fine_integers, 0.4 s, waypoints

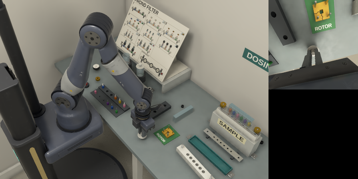R 269 -246 837, 0 0 -100, 1 -100 0, 13. Base. Camera -233 -850 1892, 43 57 -70, 79 -61 -1
26935,-24588,83720,31392,83,-68,1296,0,0,0

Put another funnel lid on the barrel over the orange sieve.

30726,-17086,91670,31379,81,-51,983,-18,1,-1
